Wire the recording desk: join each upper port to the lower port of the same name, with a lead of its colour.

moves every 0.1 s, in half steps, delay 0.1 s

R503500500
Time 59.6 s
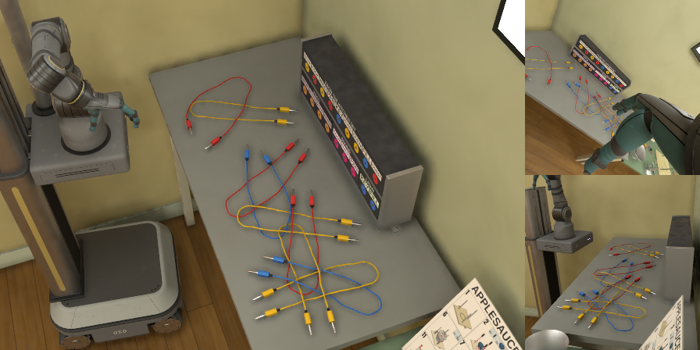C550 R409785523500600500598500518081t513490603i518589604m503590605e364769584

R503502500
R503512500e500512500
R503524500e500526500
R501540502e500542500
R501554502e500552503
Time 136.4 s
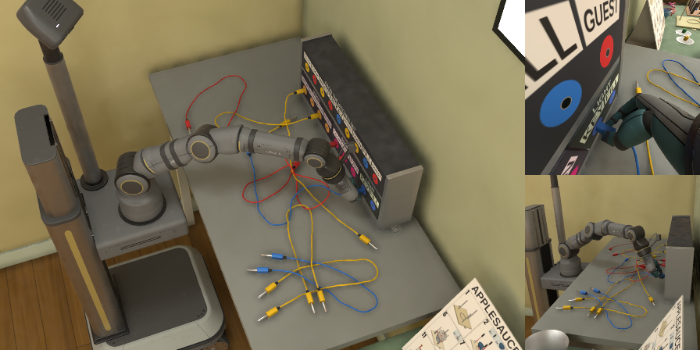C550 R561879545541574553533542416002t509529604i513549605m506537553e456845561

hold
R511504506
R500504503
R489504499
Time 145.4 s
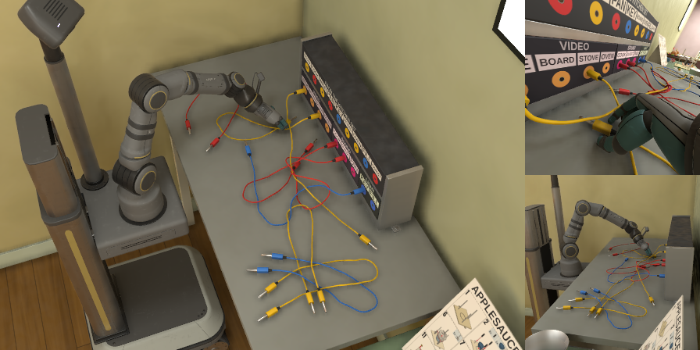C550 R510892625544584531558500418015t513520604i513559605m506537562e418819585

hold
hold
Rt500504500i500496500
Rt500504500i500496500
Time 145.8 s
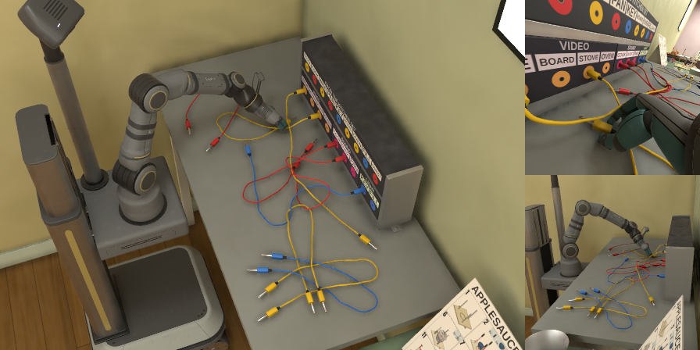C550 R510892625544584531558500419009t513524604i513555605m506537562e418819585

Rt500504500i500496500
Rt500504500i500496500
Rt500504500i500499500
Rt500504499i501495499
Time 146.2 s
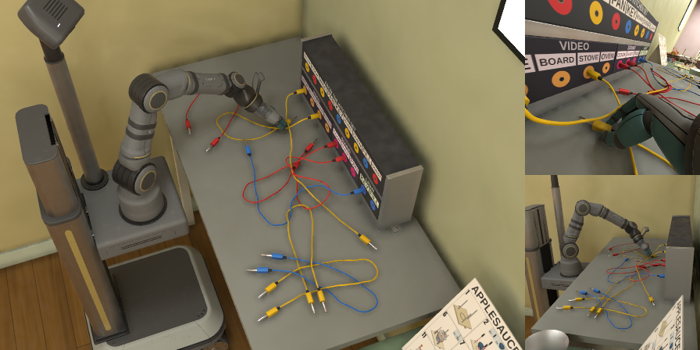C550 R510892625544584531558500418004t513528605i513552606m506537562e418819585

Rt501510497i502489497m500500498
Rt501514495i502485495m500500497
hold
Rt501514495i502486495m500500497
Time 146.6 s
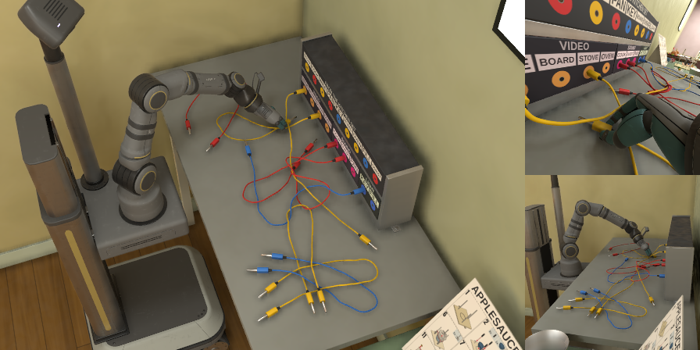C550 R510892625544584531558500418002t513529604i513550605m506537560e418819585

hold
Rm500500497
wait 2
R492498509t501516494i503484494m500500498
R483496523m500500498
R465484549m500500498
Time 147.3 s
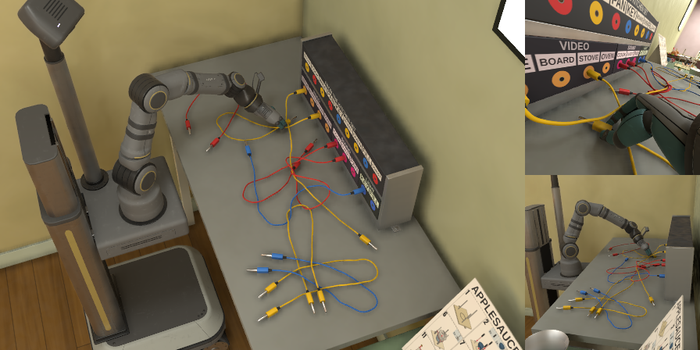C550 R510892625544584531558500418002t513529604i513551605m506537556e418819585

R455468570m500500498
R470436584505502503500
R495408586511506509500
R513386570526512517500
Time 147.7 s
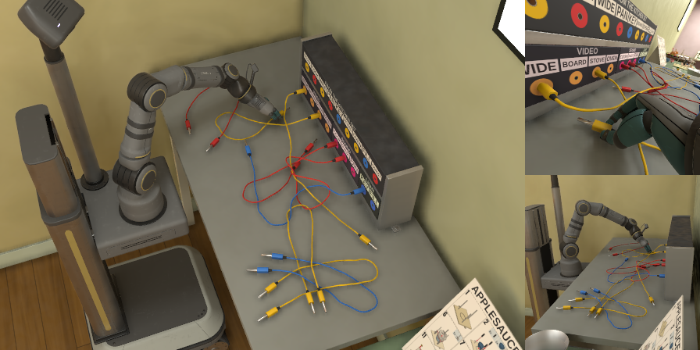C550 R504888634544584532558500418002t512530604i514551605m506537554e416819587

R520380551538518525500
R518390524552522532500
R515404503558524534500
R518422487563526533500
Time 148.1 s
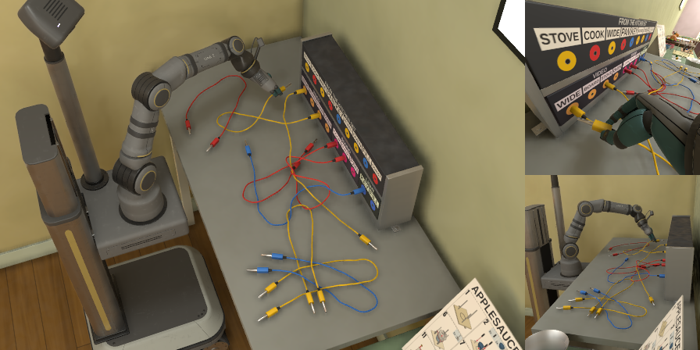C550 R506871643538583542550519416001t512530604i514551605m506537553e419821589

R518434481563526530500
R519442491555522524500
R521446503541518517500
R524456506528512511500
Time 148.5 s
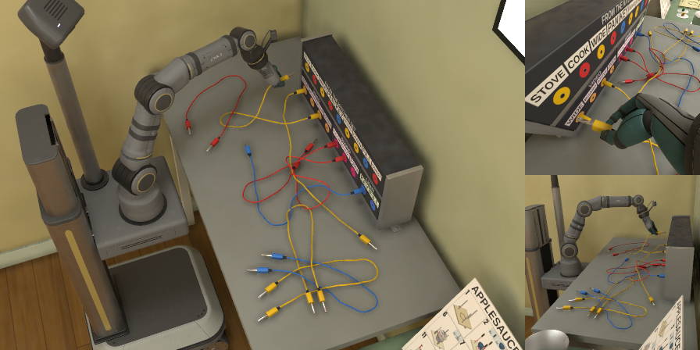C550 R509859642533571562533553422001t512530604i514551605m506537553e422820584

R526470499
R525482492508502503500
R521492487
R512496490503500500500
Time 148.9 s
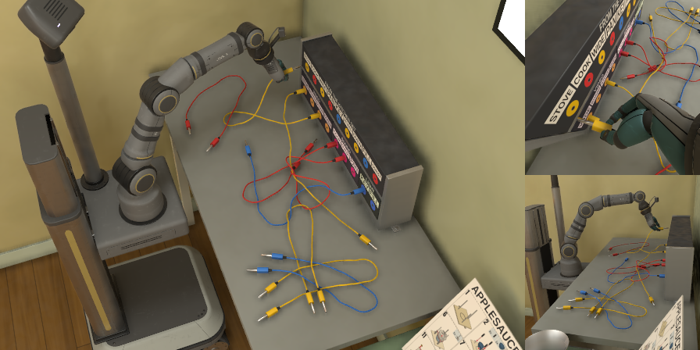C550 R512854643533565568526563427001t512530604i514551605m506537553e425822585

R509498492
hold
hold
hold
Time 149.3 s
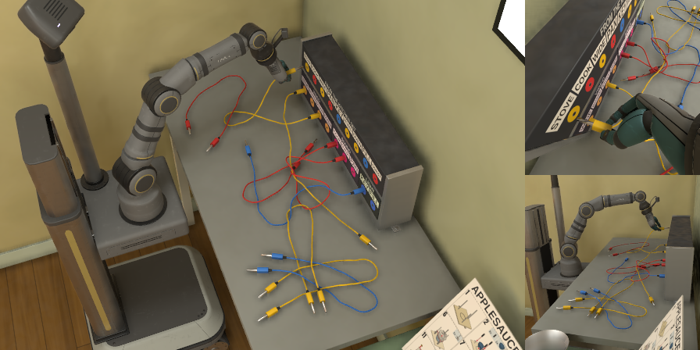C550 R514853642533564569526564428001t512530604i514551606m506537553e426822585

hold
R500500497503502503500
R500500497508504506500
R500500497513506509500
R503500497517506514500
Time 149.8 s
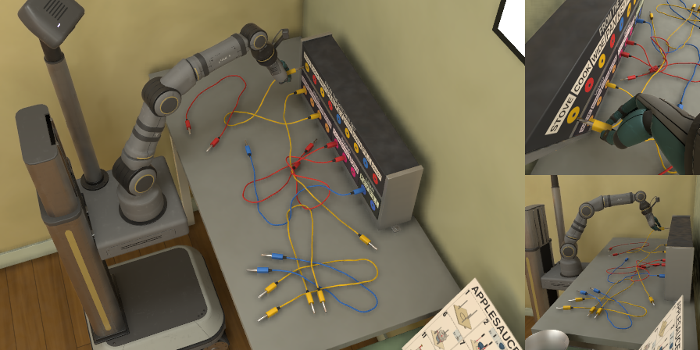C550 R514853642533564570524566429001t512530604i514551606m506537553e426822585

R503500497520506514500
R503500497520506514500
R503500497520506514500
R502500496520508514500
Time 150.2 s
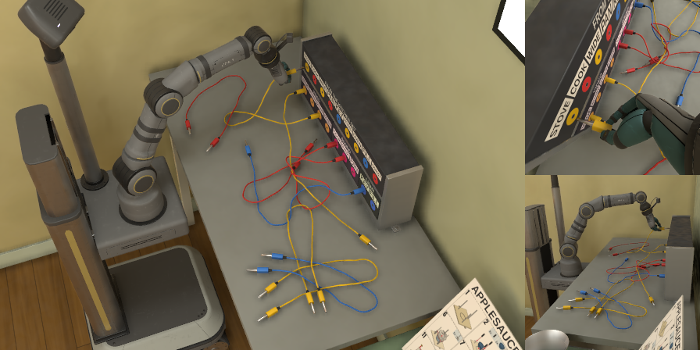C550 R514853642531558575517574435001t512530604i514551606m506537553e427822583

R504500499516506513500
R507500499
R513500502
R515500503
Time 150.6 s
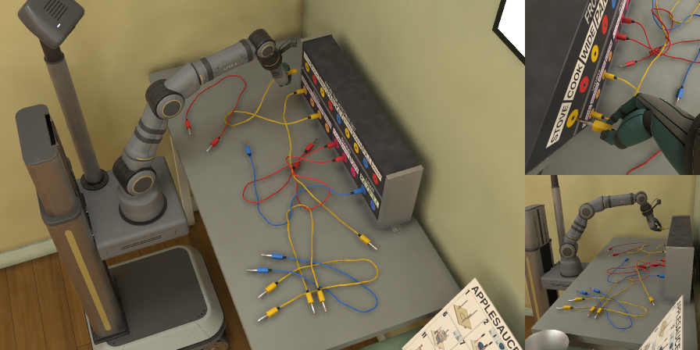C550 R515853642530554579511580441001t512530604i514551606m506537553e429822583

R515500503
R517498504
R517498504
R515498505
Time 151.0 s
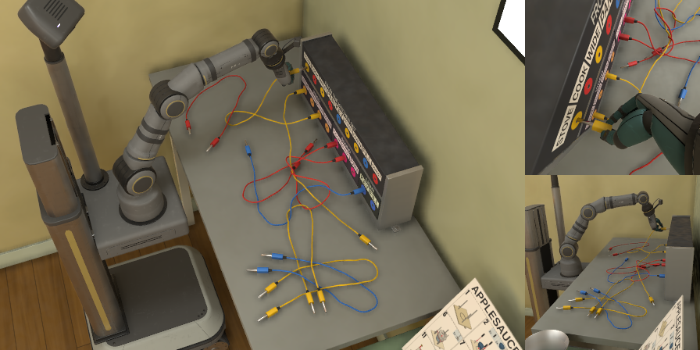C550 R517853643529554579510580441001t512530604i514551606m506537553e431824584

R514500504
hold
hold
hold
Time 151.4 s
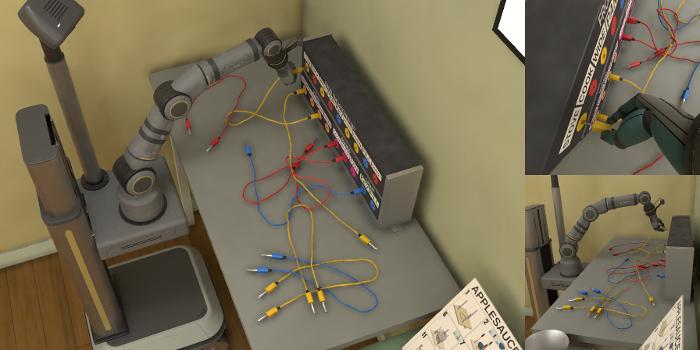C550 R519853643529554579510580441001t512530604i514551606m506537553e433826585

hold
Rt503519493i503480492
R510498502t504526487i504473486
R518500506t505528487i506472486m500501499
R529500509t505528486i506472485
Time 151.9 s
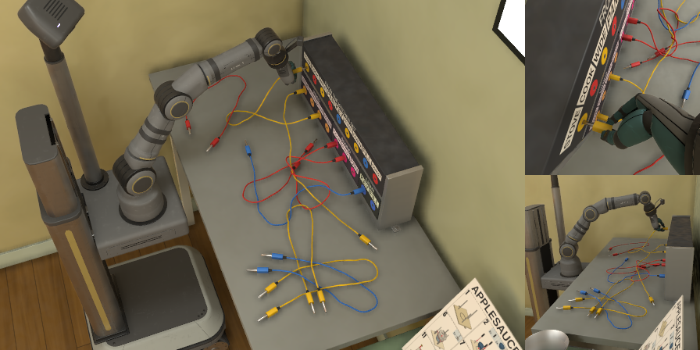C550 R519853643529554579510580441001t511530604i513550605m506537553e434826585

R533500511
R536500511
R535500510
R532504509
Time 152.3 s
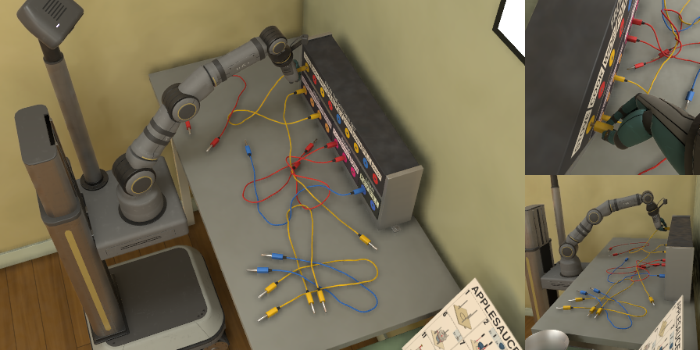C550 R523853645529554579510580441001t510531604i513551605m506538552e438831587

R525502507
R520504504
hold
hold
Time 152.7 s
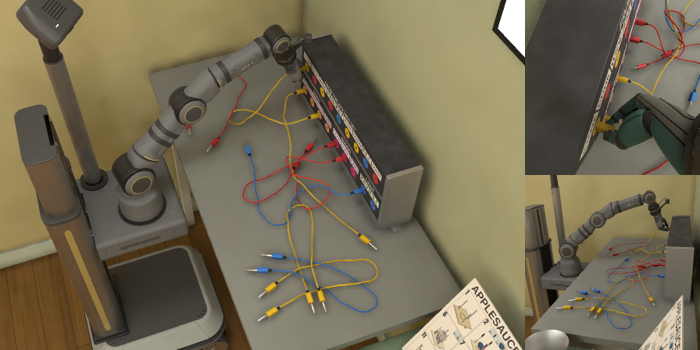C550 R525853646529554579510580441000t508532603i513551605m506538552e443835589

hold
hold
R502504499
R492504494
R489504494
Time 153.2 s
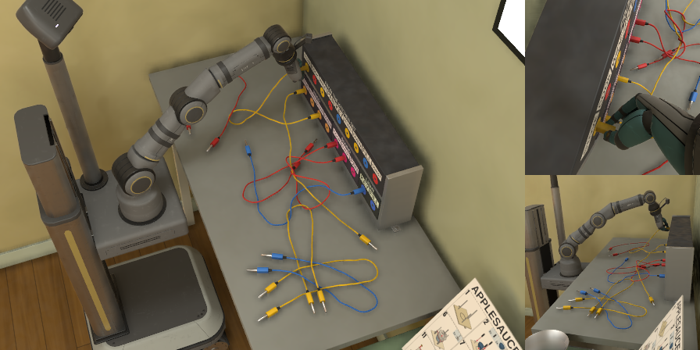C550 R525853646529554579510580441000t507532603i513551605m506538552e443836589

R492504494
R495502494500500500500
Rt505528487
hold
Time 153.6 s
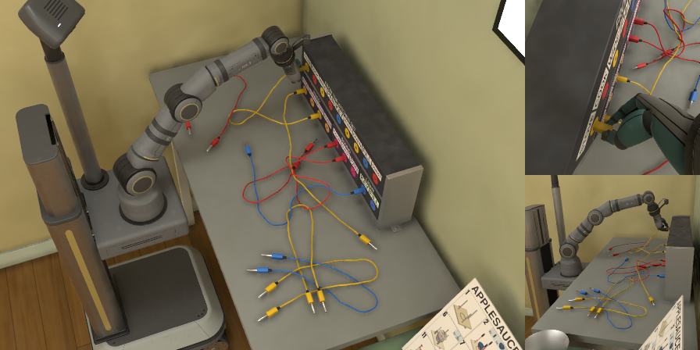C550 R524853645530554579510580441001t511530604i513549605m506538552e439831588

R497500497
R499498498500500500500t504529486i505474486
hold
hold
hold
R499498498
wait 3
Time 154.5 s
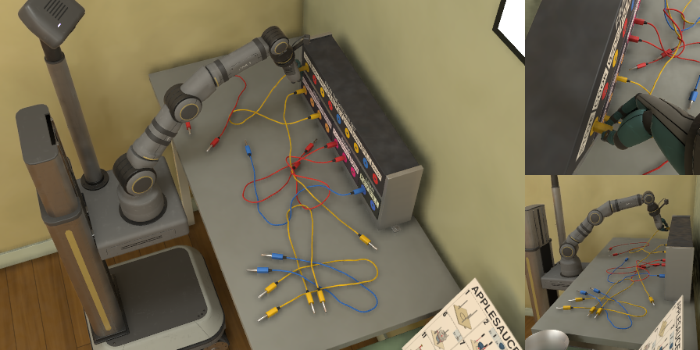C550 R524853645530554579510580441001t510530604i514549605m506538552e439831588

Rt503528486i504475487
Rt501514495i502487495
Rt500499500i499500500
Ri499501500
Rt500498500i500501500
Rt500498500i500502500
Rt500497500i500503500
Rt501491500i500509500m500499504
Rt502492500m500499505
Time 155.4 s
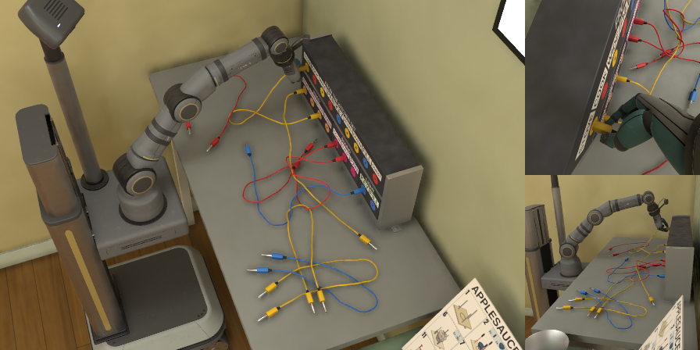C550 R524853645530554579510580441007t510526604i513553606m506538552e439831588

Ri499506500
Rm499500505
Rt501499500m499500505
hold
